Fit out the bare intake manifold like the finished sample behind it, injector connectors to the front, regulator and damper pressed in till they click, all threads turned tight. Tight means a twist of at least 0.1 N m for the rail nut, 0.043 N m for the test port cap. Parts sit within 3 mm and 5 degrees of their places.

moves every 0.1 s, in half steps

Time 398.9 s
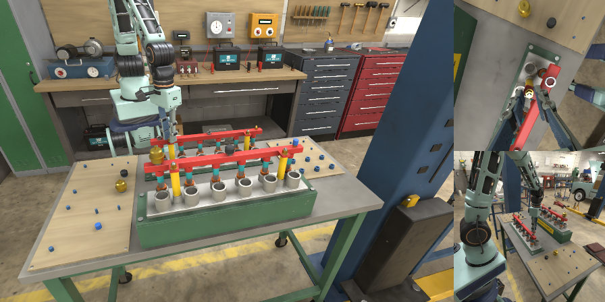C533 R450605435500600500415500553023e407479487

R500500500503392499500
R500500500502392501500
R500500500500396500500
R500500500501396498500e479504487
R500500500501394498500
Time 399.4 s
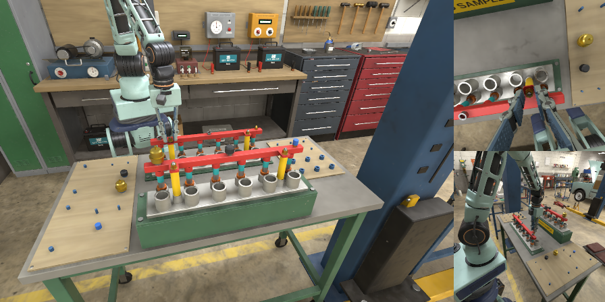C533 R450605435500600500406500465023e403480484

R501500498500394500500
R502500501500394500500
R502500501500394500500
R500500500500396500500
R500500500501394498500e474508479
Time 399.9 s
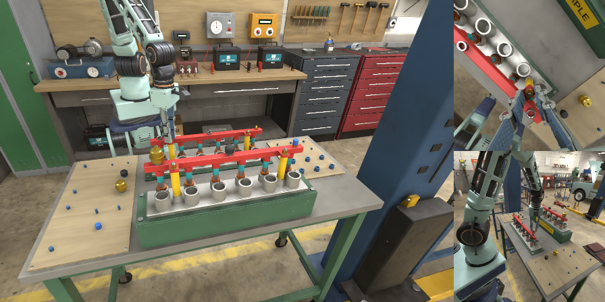C533 R450605435500600500489500401023e399481481

R500500500501392498500
R498500499500396500500
R499500502500396500500
R502500501500396500500
R500502500500396500500e467518469
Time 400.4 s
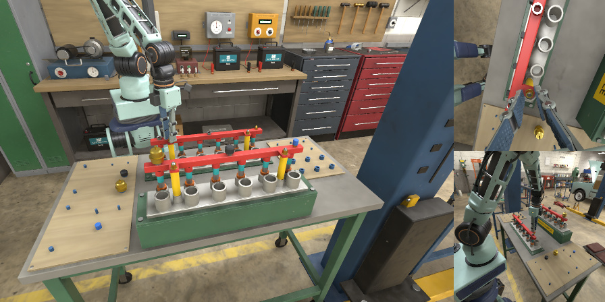C533 R450605435500600500572500431023e392484475

R501500498501394498500
R500500500501394498500
R500500500500402500500
R500500500500440500500
hold
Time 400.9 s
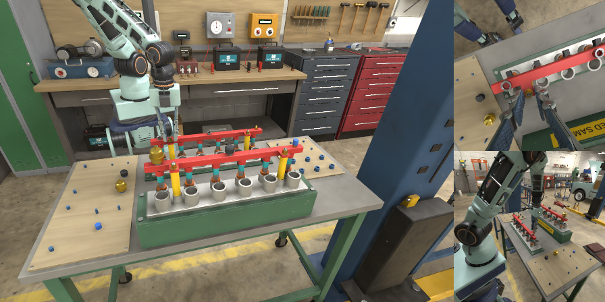C533 R450605435500600500598500520023e383489468

R500500500500498500500
R500502500500500500484
R500502500
hold
hold
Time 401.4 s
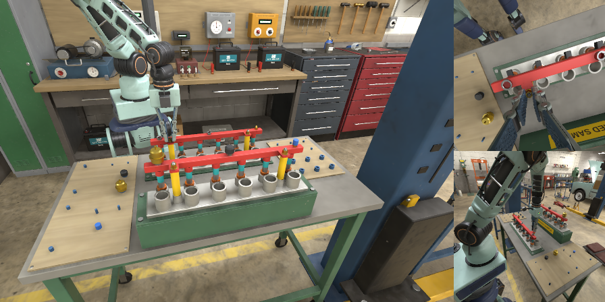C533 R449606435500600500598500521012e383489467

hold
hold
R502498501500508500495
R502498501500546500500
R502500501500586500500
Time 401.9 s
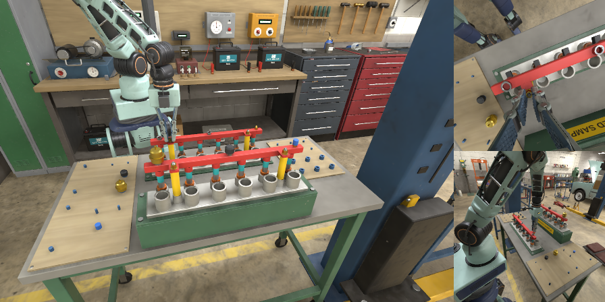C533 R449606435500600500600500506012e385488469

R502500501500600500500
R502500501499598502500
R502498501499578502500
R502498501500550500500
R502498501500536500500
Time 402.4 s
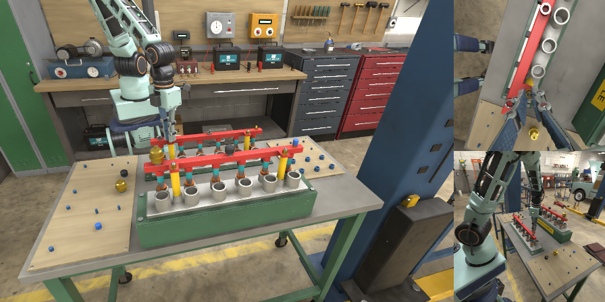C533 R449606435500600500576500435012e392484475

R502498501500536500500
R502498501500534500500
R502498501500538500500
R502498501500564500500
R502500501500590500500
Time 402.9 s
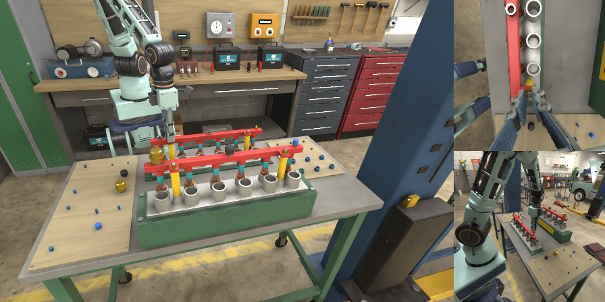C533 R449606435500600500542500409012e396482478

R502500501500602500500e518494514
R502500501499606502500
R500500500499604502500
R500500500500608500500
R500500500500606500500
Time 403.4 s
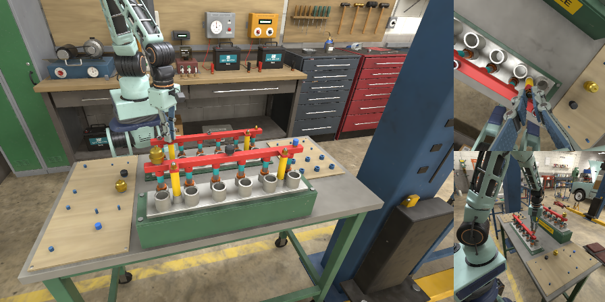C533 R450606435500600500446500416012e401480482

R500500500500600500500
R500500500500576500500
R500500500499550502500
R500500500500538500500
R500500500500534500500
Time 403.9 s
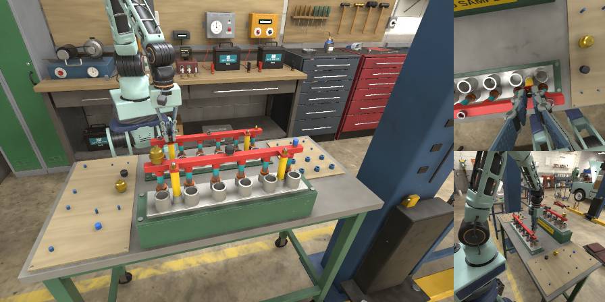C533 R450606435500600500406500466012e404480485

R500500500500534500500
R500500500500540500500
R500500500499564502500
R500500500499590502500e507500505
R500500500499602502500
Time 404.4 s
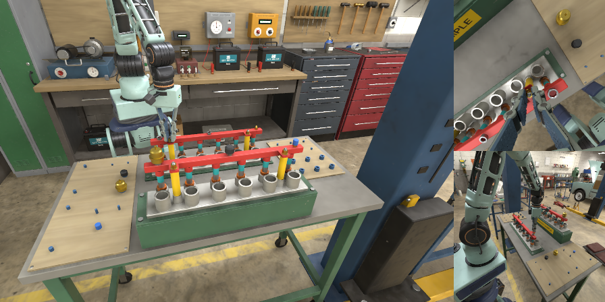C533 R450606435500600500402500520012e406480486

R500500500500606500500
R498500499499608502500
R498500499499604502500
R498500499499606502500
R498500499497606501500
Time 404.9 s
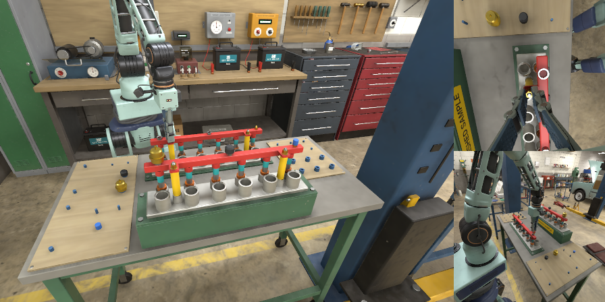C533 R450606435500600501455499589012e410479488

R498500499497606501500
R498500499499600502500
R498500499499562502500
hold
R498498499500502500500
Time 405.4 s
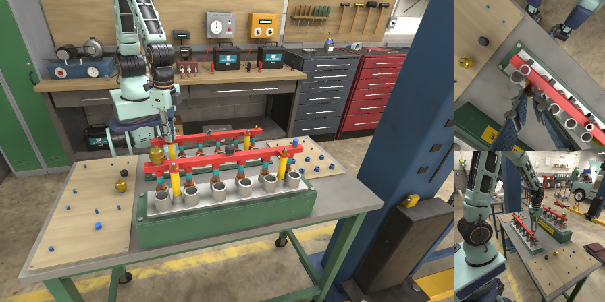C533 R450606435500600500531500595012e412479490

hold
hold
R498500499500456500511
R498500499500410500500
R500500500500392500500e483500489
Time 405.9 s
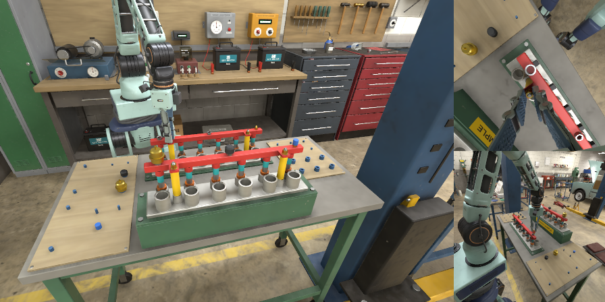C533 R450606435500600500510500600016e411479490

R502500501500392500500
R500500500500394500500
R500500500503392499500
R500500500503394499500
R500500500500394500500
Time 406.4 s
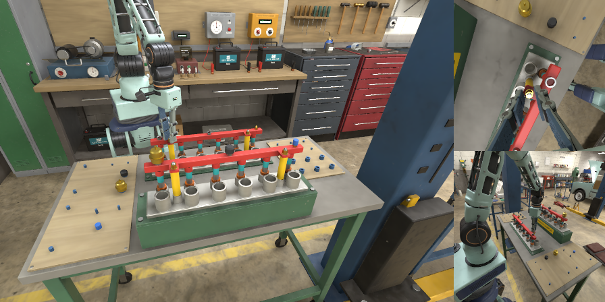C533 R450606435500600500414500551023e407479487

R500500500500396500500
R500500500500396500500
R500500500501396498500
R502500501503392499500e481504483
R500500500502394501500
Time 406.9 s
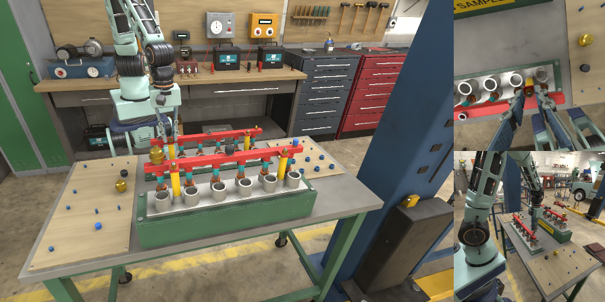C533 R450606435500600500410500456023e404480484

R500500500500394500500
R502500501500394500500
R500500500500396500500
R501500498501396498500e475506481
R500500500501394498500
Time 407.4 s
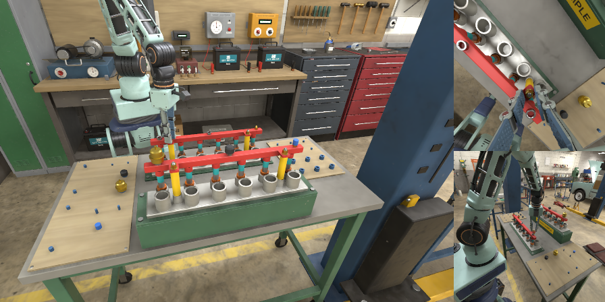C533 R450606435500600500480500402023e399481480

R500500500500394500500
R500500500500396500500
R500500500500394500500
R500500500501396498500
R501502503501396498500e466518471
